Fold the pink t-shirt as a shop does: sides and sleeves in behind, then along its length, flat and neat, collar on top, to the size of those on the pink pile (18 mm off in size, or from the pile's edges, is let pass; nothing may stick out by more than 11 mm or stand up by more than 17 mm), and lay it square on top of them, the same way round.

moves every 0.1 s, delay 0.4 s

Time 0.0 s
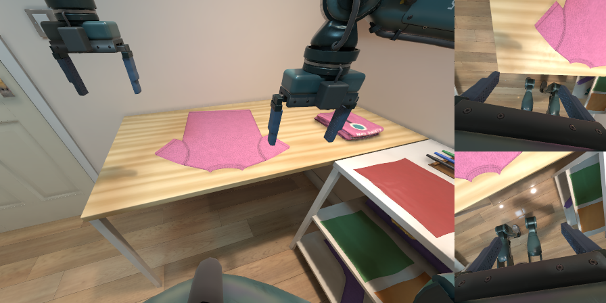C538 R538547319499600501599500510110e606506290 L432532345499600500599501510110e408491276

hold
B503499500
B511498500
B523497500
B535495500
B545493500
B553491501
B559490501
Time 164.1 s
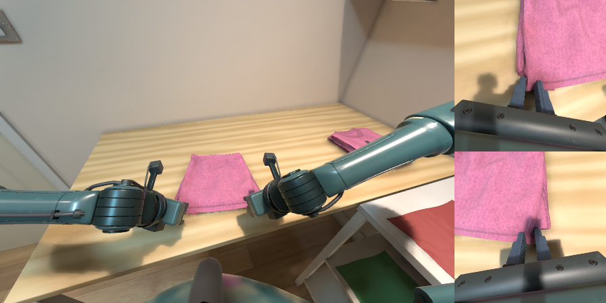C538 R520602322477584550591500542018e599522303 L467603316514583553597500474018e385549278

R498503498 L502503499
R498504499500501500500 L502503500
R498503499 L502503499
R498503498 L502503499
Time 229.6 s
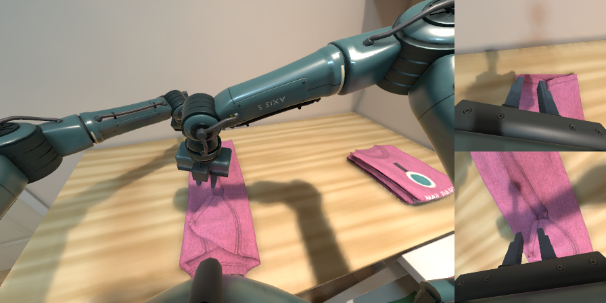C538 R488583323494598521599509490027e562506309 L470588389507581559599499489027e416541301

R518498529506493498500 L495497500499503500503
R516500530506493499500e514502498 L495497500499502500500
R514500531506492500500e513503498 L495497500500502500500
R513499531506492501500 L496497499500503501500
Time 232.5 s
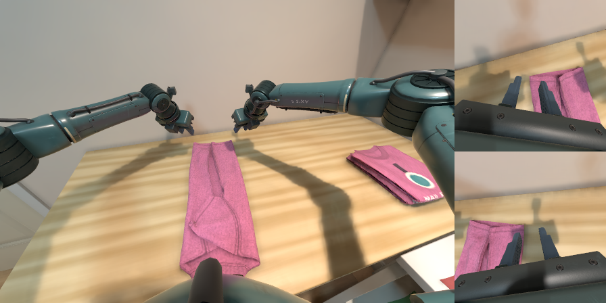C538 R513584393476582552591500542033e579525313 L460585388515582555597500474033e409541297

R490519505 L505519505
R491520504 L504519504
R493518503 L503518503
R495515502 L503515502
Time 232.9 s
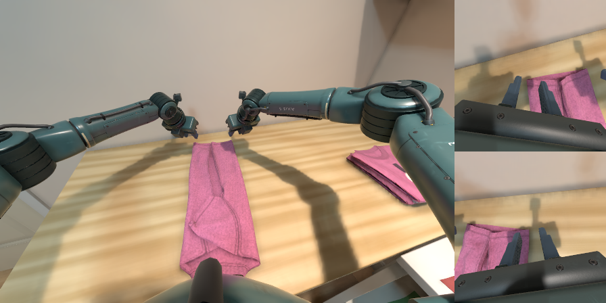C538 R507592396476582552591500542033e572530315 L463593392515582555597500474033e413544299

R498508501 L502508501
hold
hold
R500500500
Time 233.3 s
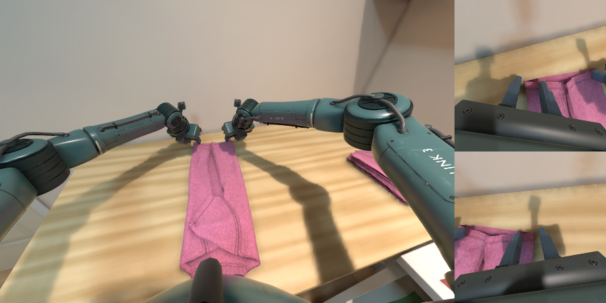C538 R504600398476582552591500542033e567535316 L465600393515582556597500474033e416549300

hold
L499500500
R500501500 L499501500
R500503500 L500503500
R500504500 L500504500
R500504500 L500504500
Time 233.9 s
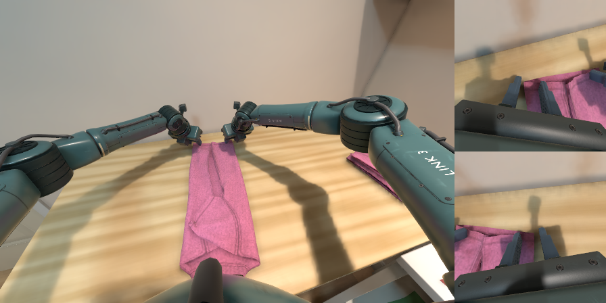C538 R504601398476582552591500542033e566536316 L466602394515582556597500474033e417550300

R500504499 L500503500
R500505500 L500504500
L500505500
hold
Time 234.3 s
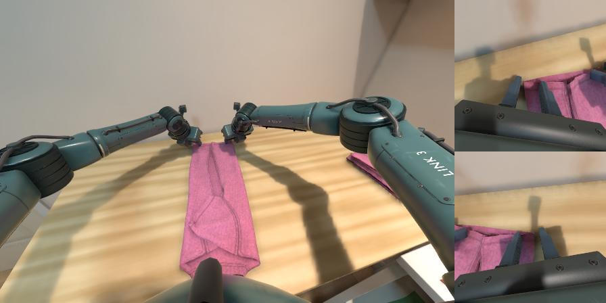C538 R503602398476582552591500542033e566537317 L465603394515582556597500474033e417550300

hold
R500505500
hold
hold
R499505499499500499495 L500505500499500501495
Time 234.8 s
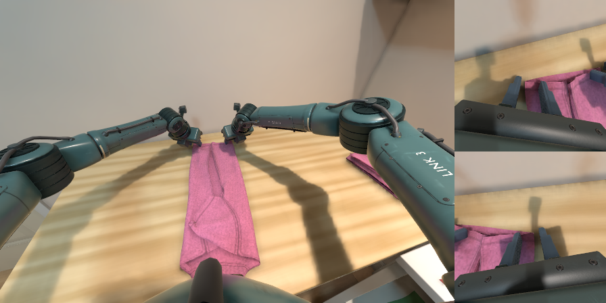C538 R503602399475581553591500542033e566537317 L465603394515581556597500474033e417551300

L501505500
R498505499500500499491 L502505500499500501493
R497505498 L502505500
R496505498499499500486 L501505499499500500494
R496505498 L502505499
R497505499499500499485 L501505500500500501496
R499505499 L502506499
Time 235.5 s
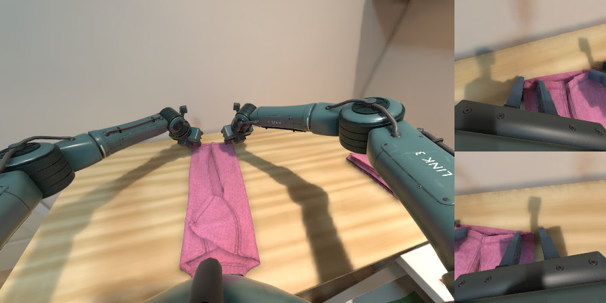C538 R503602399476582553591500542033e566537317 L466603394515582556597500474025e417551301

R499505499500500499494 L502506499499500501496
R498505499
R499505499499500500497 L502505499499500500497
R498505499 L503505499
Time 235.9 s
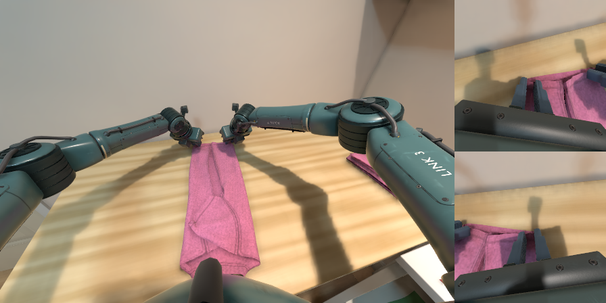C538 R502602398475581552590500543015e565537317 L467603394516581556596500474014e418551301

R498506499 L502506499
R497505499 L503506499
R498505499 L503505499
R498506499
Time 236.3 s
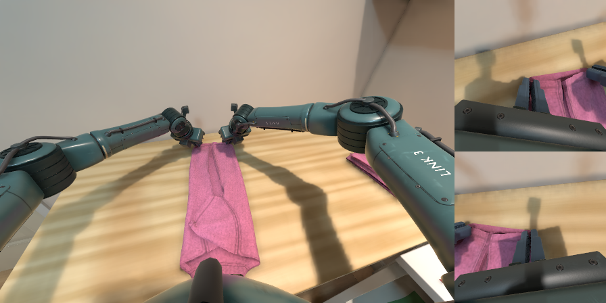C538 R501602397475581553591500542004e565537317 L468603393515581556596500474006e418551301

L502506499
R499505499
hold
hold
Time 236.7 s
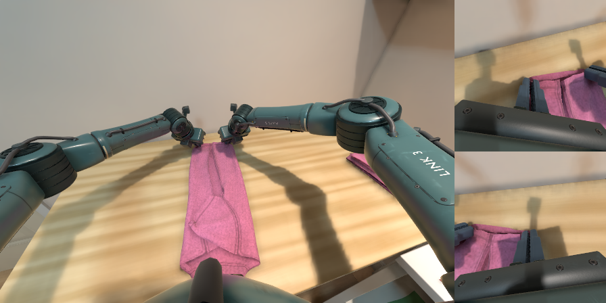C538 R500602397475581553591500542003e564537317 L469603393515581556597500474005e418551301

hold
R500501497499500499500 L501501497498500501500
R500496494 L501496494
R501489491 L501489491499500500495
R501482489499500500500 L501483489499500500500
R501480486500500500500 L502480486500500500500
R502480485501500501500 L502480484501500500500
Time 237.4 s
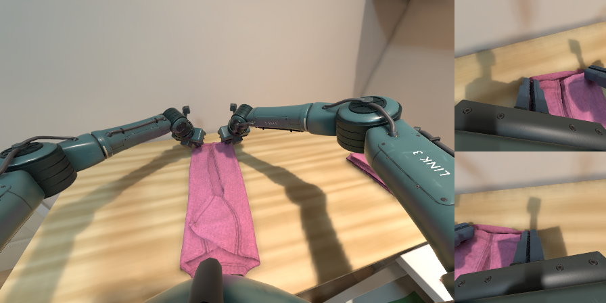C538 R500602397476582553591500542003e564537317 L469603392515582556597500474005e418551301

R502480484 L501480484
R502481483501500501500 L502480483501500499500
R502481482502500501500 L502481482502500499500
R502481482 L502481482
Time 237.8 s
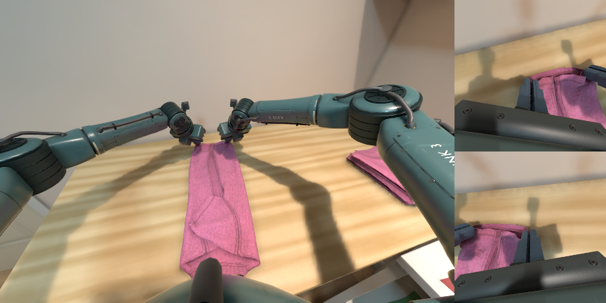C538 R501596392476582552591500542003e568531316 L470597388515582555597500474003e414548299

R502481483501500501500 L502481482501500500500
R502481483501500501500 L502481483502500500500
R503481483501500500500e507493496 L502481483e491488494
R502481483501500500500e509487492 L502481482501500500500
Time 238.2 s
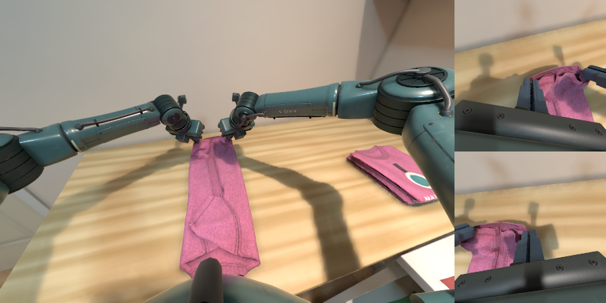C538 R501587384475580554591500542003e575524313 L470588380515581557597500474003e408544297

R502481482501500501500e509484491 L502481482
R502481482501500501500 L502481483501500499500
R502483484 L502483484
R501485486501500500500 L501485485501500500500
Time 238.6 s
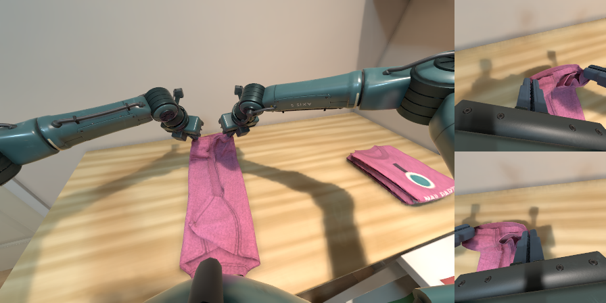C538 R503578377474579556591500542003e580518310 L471580373515579559597500474003e404540294

R501488488 L502488488
R501491490 L501491491
R501495495 L500495495
hold
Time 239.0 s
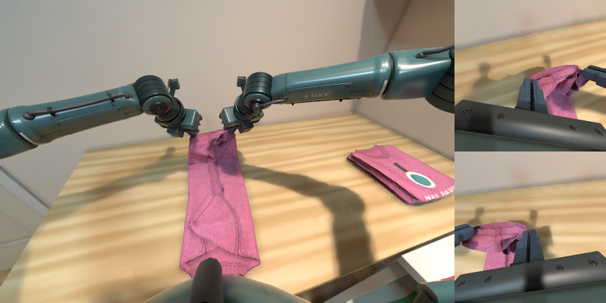C538 R503570369474578557591500542003e584512307 L472571365516578561597500475003e400535292

hold
hold
hold
hold
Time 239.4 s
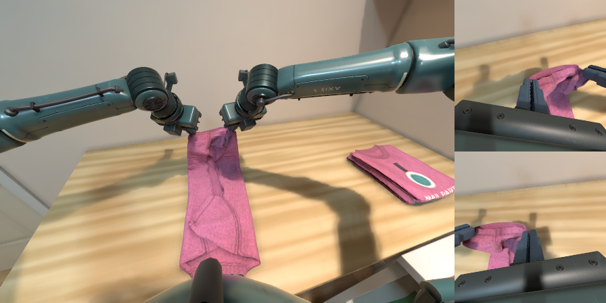C538 R504566365473577558591499542003e586510305 L473567361516578561597500474003e399534291

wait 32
B498500500
B490500500
B476500500
B461500500
L501498498501500500500 B451500500
B450500500
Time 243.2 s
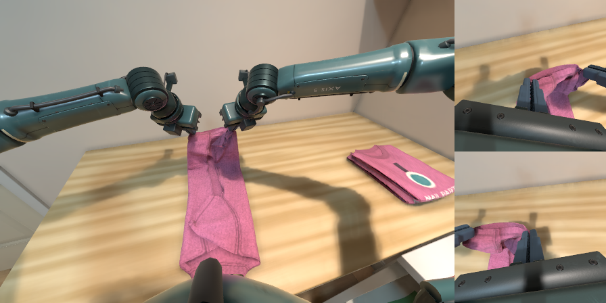C538 R504566365474577558591500542003e586510305 L473567361516578561597500474003e399534291

B456500500
B469500500
B486500500
hold
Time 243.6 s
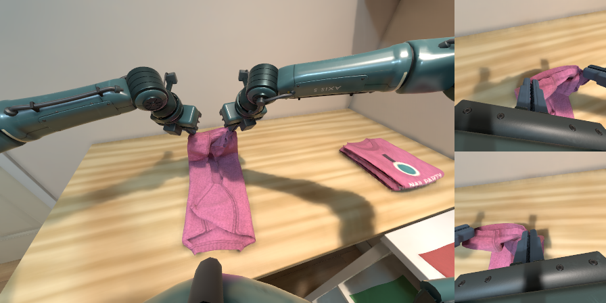C538 R504566365473577557591500542003e586510305 L473567361516578561597500474003e399534291

hold
hold
hold
hold
